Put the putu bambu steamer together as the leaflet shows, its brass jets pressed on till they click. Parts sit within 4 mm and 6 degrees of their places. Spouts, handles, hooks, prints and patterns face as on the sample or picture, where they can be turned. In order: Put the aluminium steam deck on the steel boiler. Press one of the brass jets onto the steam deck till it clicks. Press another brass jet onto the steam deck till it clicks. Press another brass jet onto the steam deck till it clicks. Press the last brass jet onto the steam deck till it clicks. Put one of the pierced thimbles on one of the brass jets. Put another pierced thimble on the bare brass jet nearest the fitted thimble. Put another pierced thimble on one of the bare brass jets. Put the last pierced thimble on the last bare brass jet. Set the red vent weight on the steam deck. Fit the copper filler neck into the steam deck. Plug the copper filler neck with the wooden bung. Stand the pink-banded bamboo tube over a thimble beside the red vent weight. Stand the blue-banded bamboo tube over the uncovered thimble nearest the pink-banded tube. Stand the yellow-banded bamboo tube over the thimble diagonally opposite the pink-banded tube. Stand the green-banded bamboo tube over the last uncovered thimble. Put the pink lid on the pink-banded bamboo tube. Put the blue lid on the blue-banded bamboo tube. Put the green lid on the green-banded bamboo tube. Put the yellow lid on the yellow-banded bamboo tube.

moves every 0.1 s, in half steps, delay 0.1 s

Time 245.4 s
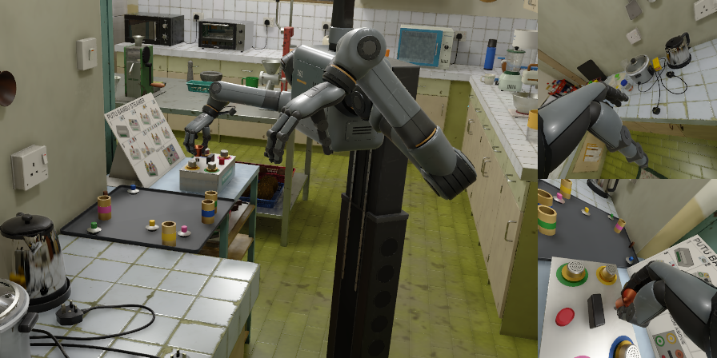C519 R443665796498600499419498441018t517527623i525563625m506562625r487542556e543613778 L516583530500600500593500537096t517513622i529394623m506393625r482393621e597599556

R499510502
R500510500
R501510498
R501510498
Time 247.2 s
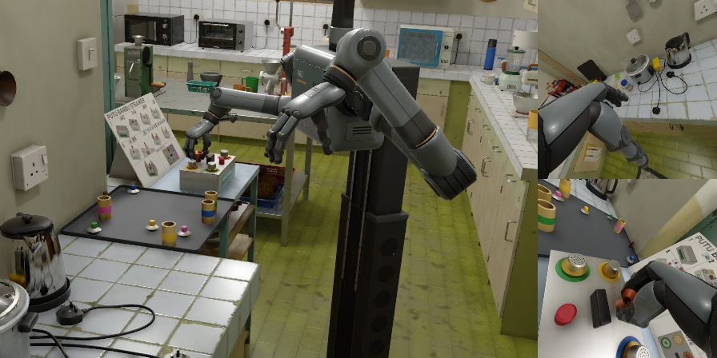C519 R443671796494600497419493441023t517525624i525565625m506564625r486543556e542616776 L516583530500600500593500537096t517513622i529394623m506393625r482393621e597599556

Rt500488500i501514500m500515500r500499505
Rt500491500r500499505
Rr500499505
Ri500502500r500499505
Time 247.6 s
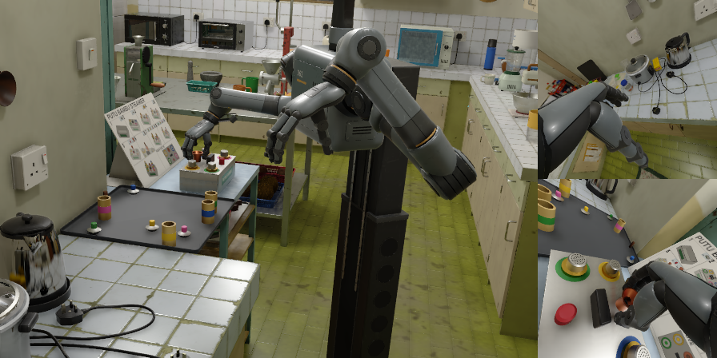C519 R443671796494600497419493441046t517515624i526578625m506577625r487542561e542616776 L516583530500600500593500537096t517513622i529394623m506393625r482393621e597599556

Rm500501499r500499504
hold
hold
R500488500r500500501
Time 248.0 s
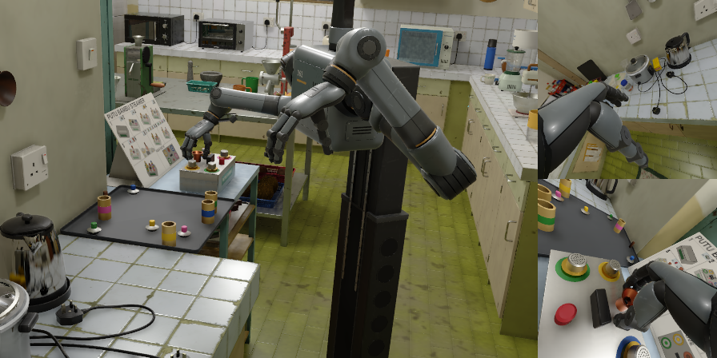C519 R443671796494600497419493441049t517514624i527579625m506579624r487541566e542616776 L516583530500600500593500537096t517513622i529394623m506393625r482393621e597599556

R500468500
R490450489502496501500
R471440472505488504500
R451448453506480507500
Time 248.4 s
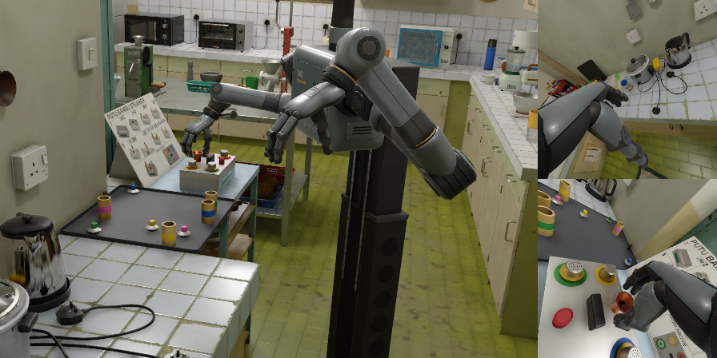C519 R442665796494600497420493440050t517513624i527580625m506580624r487541567e542614777 L516583530500600500593500537096t517513622i529394623m506393625r482393621e597599556

R432466436509472510500
R425484426510468511500
R421494425513468510500
R421502425513470510500
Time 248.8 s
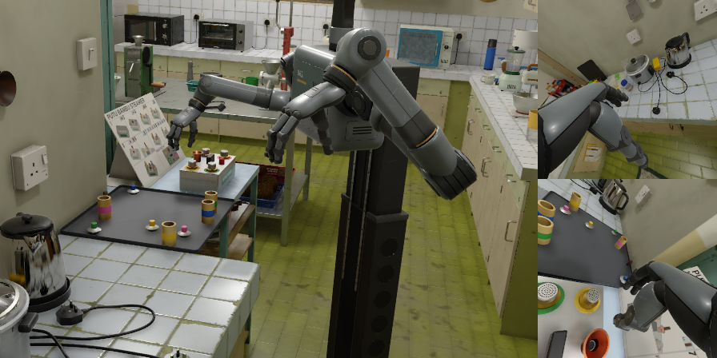C519 R429656783487599502433493426050t517513624i527580625m506580624r487541567e534614779 L516583530500600500593500537096t517513622i529394623m506393625r482393621e597599556

R423508426513470510500
R424512424515468511500
R424514424516468509500
R423516426516470509500
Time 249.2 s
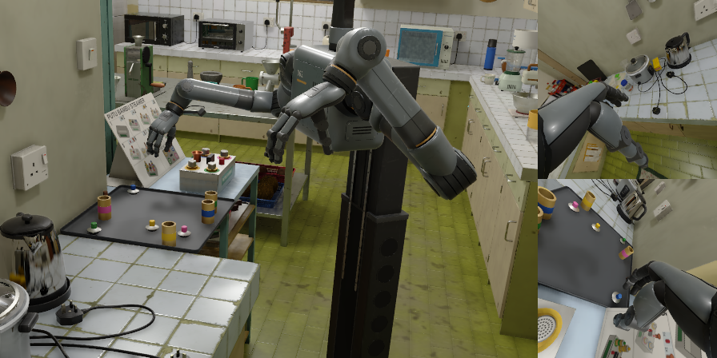C519 R411658766479597508453498412050t517513624i527580625m506580624r487541567e518615779 L516583530500600500593500537096t517513622i529394623m506393625r482393621e597599556

R425520426516470509500
R427526427517470507500
R426528429518472508500
R428534430518472508500
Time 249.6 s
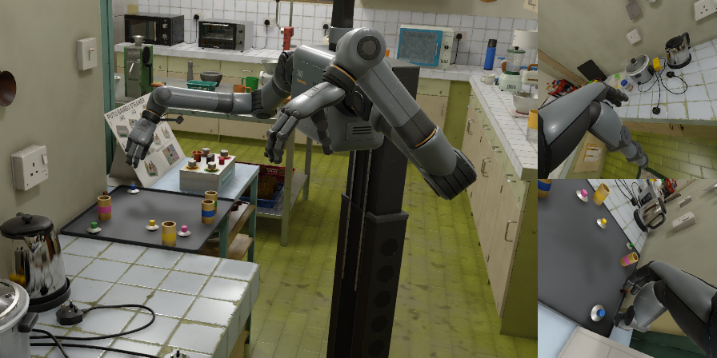C519 R395662750471595515474507404050t517513624i527580625m506580624r487541567e500615773 L516583530500600500593500537096t517513622i529394623m506393625r482393621e597599556

R432540431517474507500
R444540443514478504500
R459538458510484502500
R476534474507492503500
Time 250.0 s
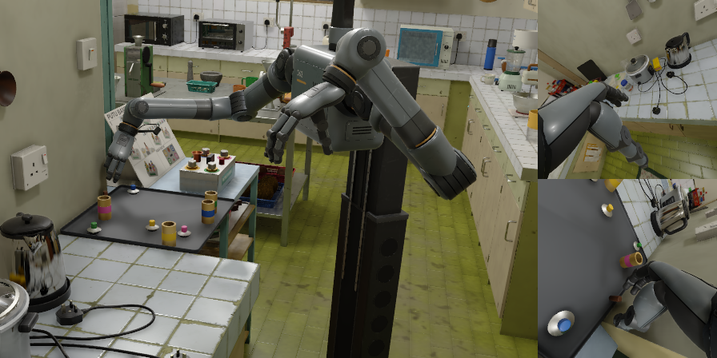C519 R380670736464591520493519402050t517513624i527580625m506580624r487541567e483615762 L516583530500600500593500537096t517513622i529394623m506393625r482393621e597599556

R487528484503496503500
R494520493502496501500
R499514497
R500508500
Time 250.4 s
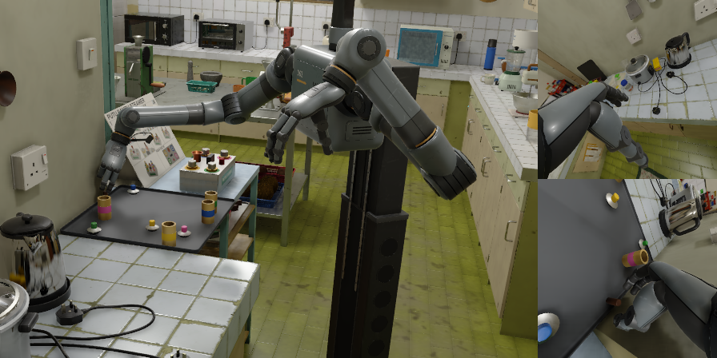C519 R376677732462590522497523403050t517513624i527580625m506580624r487541567e478616756 L516583530500600500593500537096t517513622i529394623m506393625r482393621e597599556

R500504500
hold
hold
hold
hold
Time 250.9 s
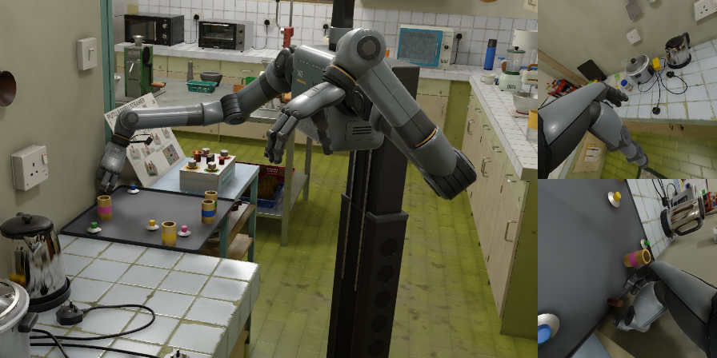C519 R376678732462590522498523403050t517513624i527580625m506580624r487541567e478616756 L516583530500600500593500537096t517513622i529394623m506393625r482393621e597599556

R494512504499502502500t500506500i500495500m500495500
R487524505t500510500m500490500
R490530502t500505500i499495500m500495500
R496528498t500504500i499494500m500496500
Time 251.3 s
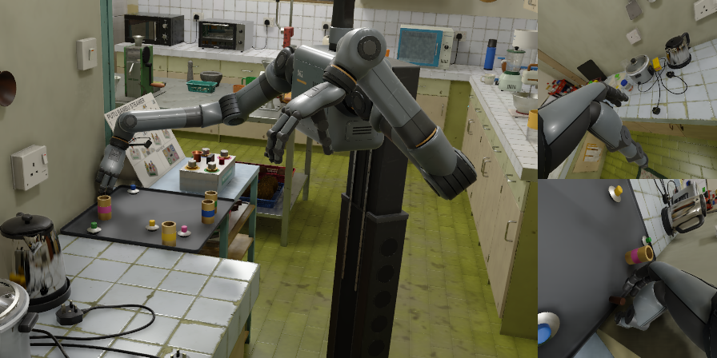C519 R374681732462590522497522403038t517520624i526575625m506573624r487541567e477616754 L516583530500600500593500537096t517513622i529394623m506393625r482393621e597599556

R502518501t500499500i500499500m500500501
R502504501t500505499i500497499m500497499r500500499
Rt500501500i500498500m500498500r500499500
Rt500502500i500497500
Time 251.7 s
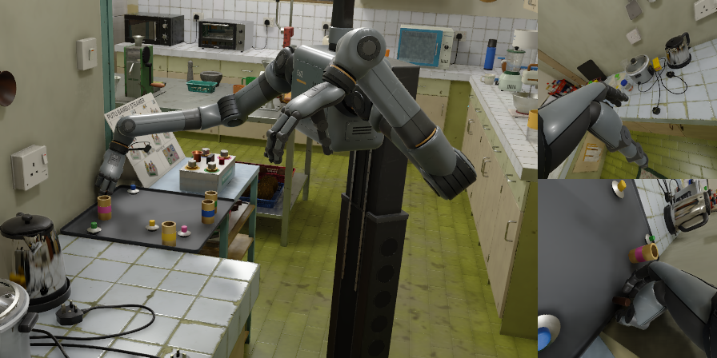C519 R374684732461590522497522403033t517522623i526572624m506571624r487541566e476617752 L516583530500600500593500537096t517513622i529394623m506393625r482393621e597599556

Ri500499500
Rt500504500i499495500m500496500
Rt500504500i500495500m500495500r500501500
Rt500504500m500495500
Rt500504500i499495500m500495500
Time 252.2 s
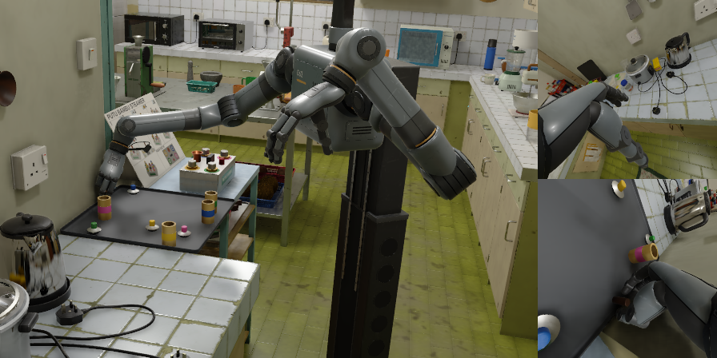C519 R374684732461590522497522403025t517525624i525567625m506567624r487540567e476617752 L516583530500600500593500537096t517513622i529394623m506393625r482393621e597599556

Rt500504500i500495500m500495500
Rt499504500i499495500m500495500
Rt499504500i499494500m500495500
Rt500504500i499494500m500495500
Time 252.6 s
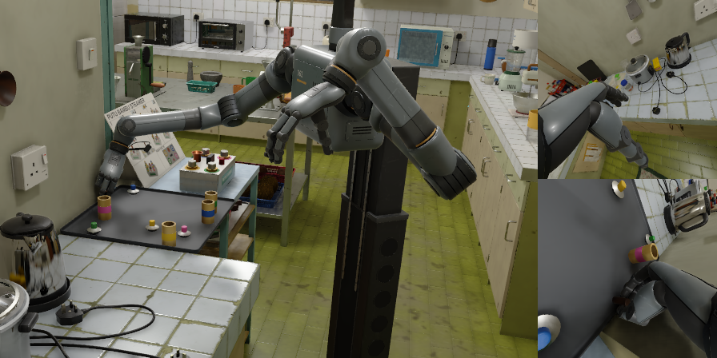C519 R374684732461590522497522403015t517530624i525561625m506561625r487541567e476617752 L516583530500600500593500537096t517513622i529394623m506393625r482393621e597599556

Rt500504500i499494500m500495500
Rt500502499i500498499m500499499
Rt502515495i499493497m500494497r500500498
Rt503527489i499488494m500489493r500500497
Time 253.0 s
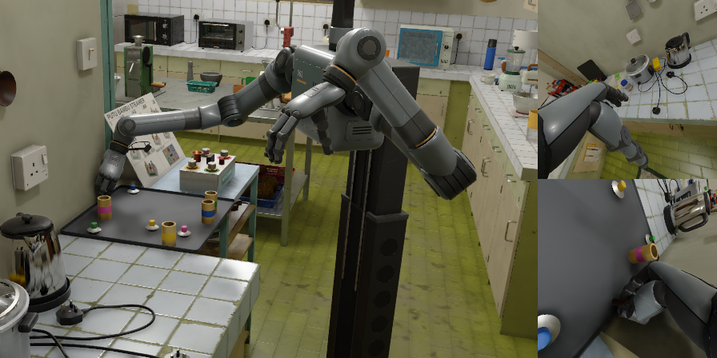C519 R374684732461590522497522403010t516531624i524556625m506558625r487541567e476617752 L516583530500600500593500537096t517513622i529394623m506393625r482393621e597599556

Rt504533485i499484493m500484492
R502498501m500484491r500500497
R508484508500504500500m500482491r500500497
R517470516500512500500m500482490
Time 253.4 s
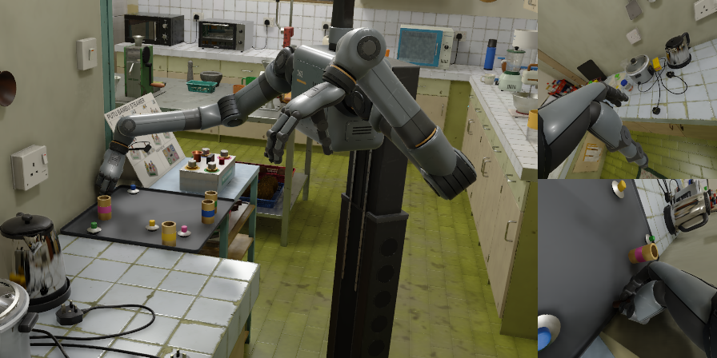C519 R374684732461590522497522403004t517536622i524554624m506559625r487541564e476617753 L516583530500600500593500537096t517513622i529394623m506393625r482393621e597599556

R534462532500522500500r500500497
R552460546500532500500m500481490
R560462552500538500500
R560466552498538499500t504529487r500501497
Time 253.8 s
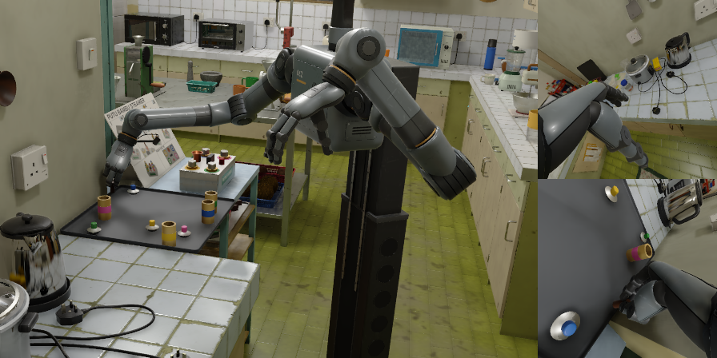C519 R381677739465590528482523404003t517536622i524553624m506559625r487541560e486617762 L516583530500600500593500537096t517513622i529394623m506393625r482393621e597599556

R558468553498538499500
R558470553500538500500
R558472553500538500500
R560472554501540498500m500481489r500501499
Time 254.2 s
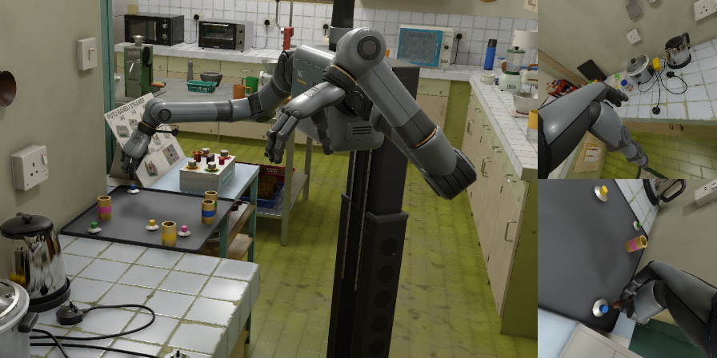C519 R394669751475590536455522413003t517536622i524553624m506559625r487542557e502617773 L516583530500600500593500537096t517513622i529394623m506393625r482393621e597599556

R560474554501540498500e564506514
R558474553500538500500
R558474553500538500500
R558474553501538498500
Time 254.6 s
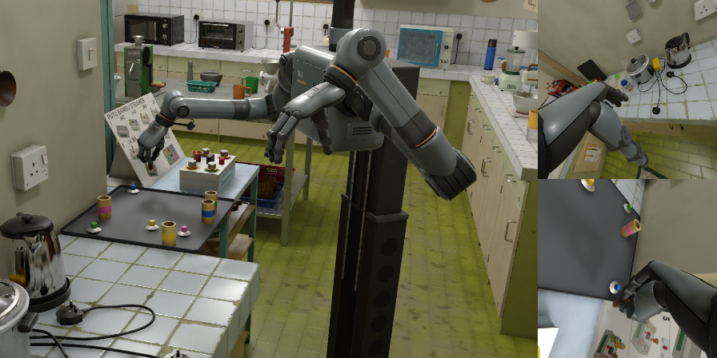C519 R408663763486590541432521430003t517536622i524553624m506559625r486543556e516617777 L516583530500600500593500537096t517513622i529394623m506393625r482393621e597599556

R557476555501538498500
R559476556501538498500
R560478554501538498500
R558478553500538500500
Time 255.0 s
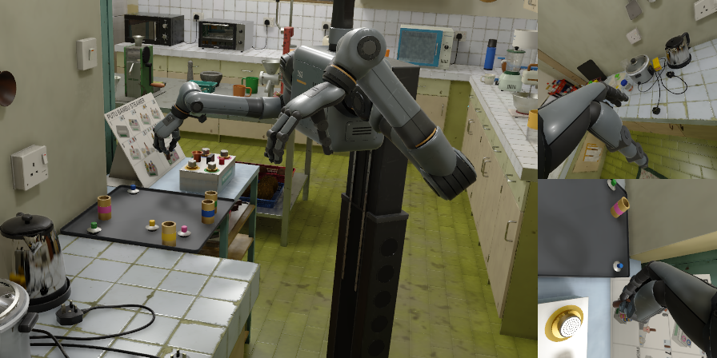C519 R421658775499590543415522452003t517536622i524553624m506559625r486543556e528617777 L516583530500600500593500537096t517513622i529394623m506393625r482393621e597599556

R557480555500538500500
R557482555501538498500
R552486551501536498500
R546490544503530499500
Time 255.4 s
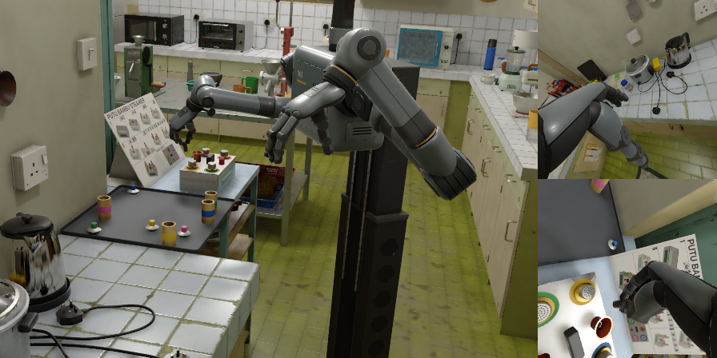C519 R434653787511591541405522479003t517536622i524553624m506559625r486543556e539617776 L516583530500600500593500537096t517513622i529394623m506393625r482393621e597599556

R532496531501522498500
R520500519500514500500
R510504511t503528487i499487495m500480489
R507506505501502498500
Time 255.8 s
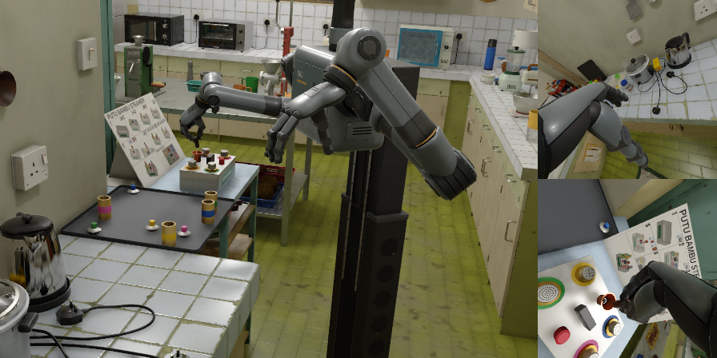C519 R442652795518590538402522496003t517536622i524553624m506559625r486543556e544618774 L516583530500600500593500537096t517513622i529394623m506393625r482393621e597599556

R504504502501502498500
hold
R498500499
hold
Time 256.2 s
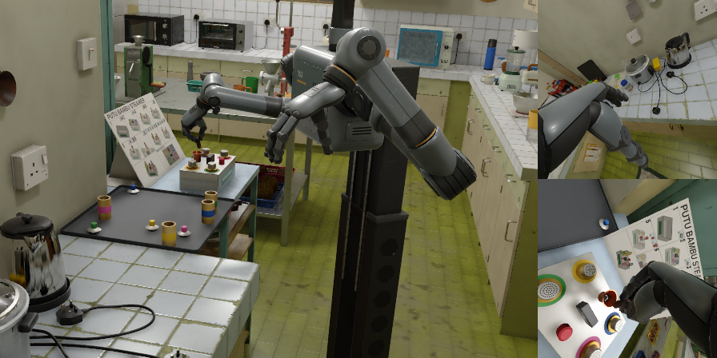C519 R443653795520590538403522497003t517536622i524553624m506559625r486543556e544618774 L516583530500600500593500537096t517513622i529394623m506393625r482393621e597599556

hold
hold
Ri499488494m500479488
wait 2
R502500501493500512500
R504502500484500522500
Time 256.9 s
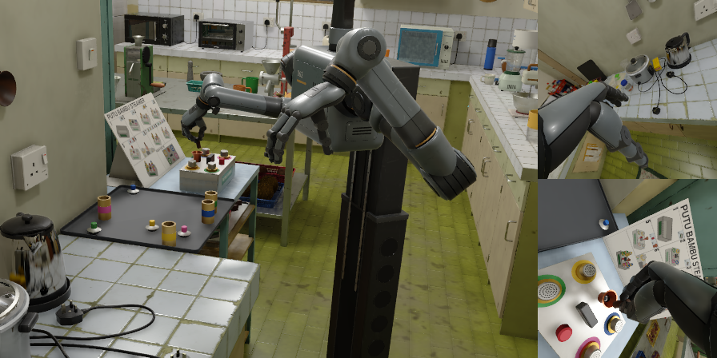C519 R442653795518591538402521497003t517536622i524553624m506559625r486543556e544618774 L516583530500600500593500537096t517513622i529394623m506393625r482393621e597599556

R507506499481500524500
R505506498483500523500
R503504499492500514500
R500502500496500505500
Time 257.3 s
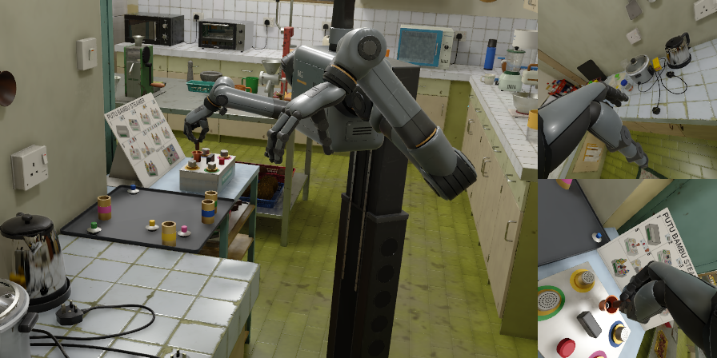C519 R443654795503596526400504496003t517536622i524553624m506559625r486543556e551621768 L516583530500600500593500537096t517513622i529394623m506393625r482393621e597599556

hold
hold
hold
R502500501
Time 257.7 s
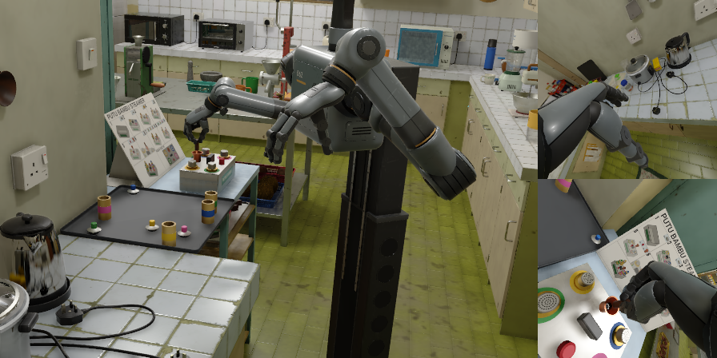C519 R443654795502597525400503495003t517536622i524553624m506559625r486543556e552621768 L516583530500600500593500537096t517513622i529394623m506393625r482393621e597599556

hold
hold
hold
R500504500503500499500
R502510501i499489495m500479487
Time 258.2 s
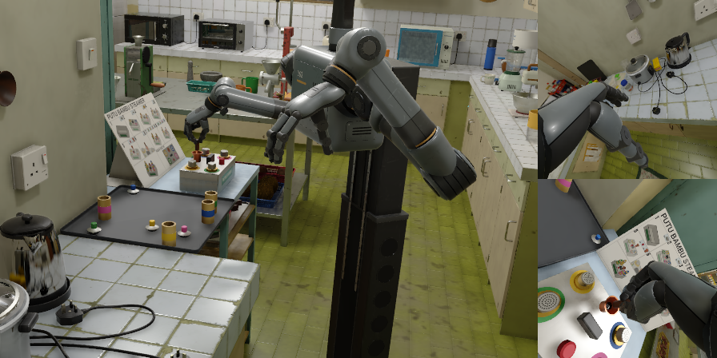C519 R443654795502597525400503495003t517536622i524553624m506559625r486543556e552621768 L516583530500600500593500537096t517513622i529394623m506393625r482393621e597599556

R502512501
R502512501
R500510500
R500512500
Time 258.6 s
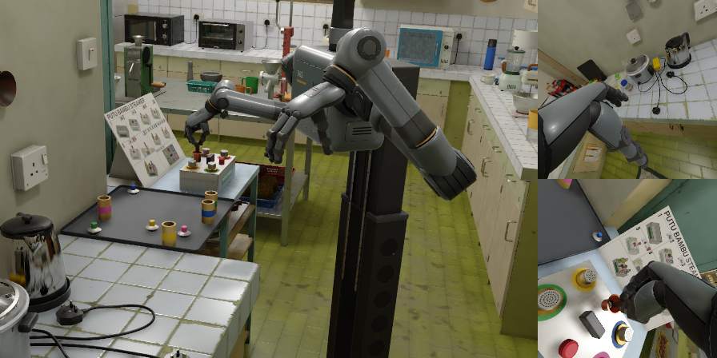C519 R443657795502596526400503496003t517536622i524553624m506559625r486543556e552622767 L516583530500600500593500537096t517513622i529394623m506393625r482393621e597599556

R500512500
R500510500
R500510500
R500512500
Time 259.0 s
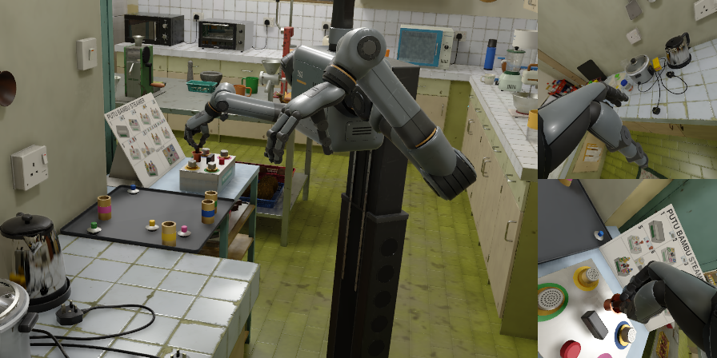C519 R443659795502596526400503495003t517536622i524553624m506559625r486543556e552622766 L516583530500600500593500537096t517513622i529394623m506393625r482393621e597599556

R500512500
R500514500
R500518500
R499522502
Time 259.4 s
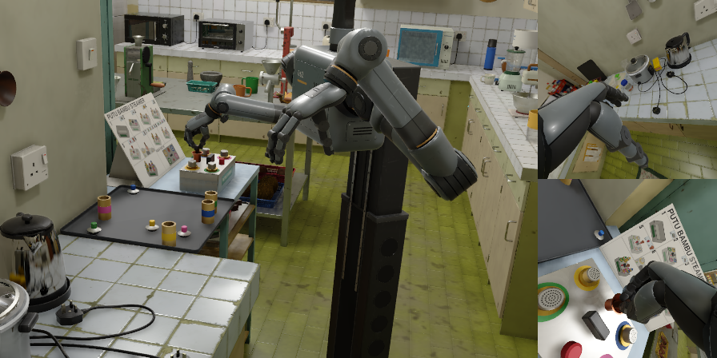C519 R443660795501596527400503496003t516536622i524553624m506558624r486543556e552623766 L516583529500600500593500537096t517513622i529394623m506393625r482393621e597599556

R499526502
R501530503t505530486i499487494m500484492
R501526503
R503520503
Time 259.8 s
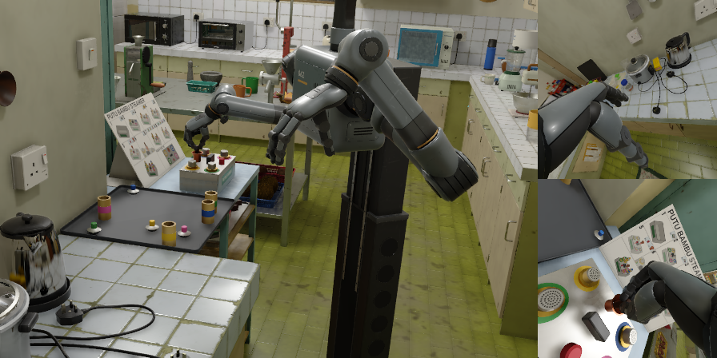C519 R443660795501596528400502495003t516536622i524552623m506559624r486543556e552623766 L516583529500600500593500537096t517513622i529394623m506393625r482393621e597599556

R501516503
R501512503
R501510503
hold
